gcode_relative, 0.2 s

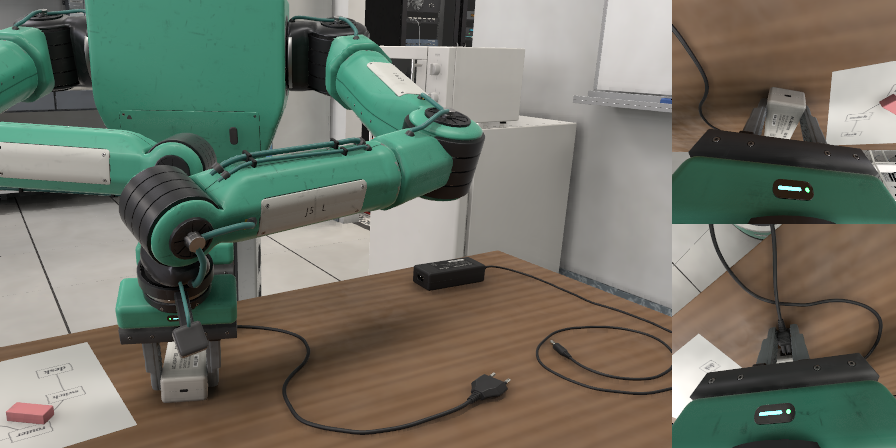R 499 59 16, 0 1 -100, -13 99 1, 19. L 612 75 20, -34 -5 -94, 14 -99 0, 47. Base. Camera 1220 212 360, -96 4 -27, 3 100 2

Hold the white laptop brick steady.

T1 G91 G1 X3.8 Y0.4 Z0.1 A0.0 B0.0 C0.0 S0.0
T2 G91 G1 X0.0 Y0.0 Z0.0 A0.0 B0.0 C0.0 S36.8
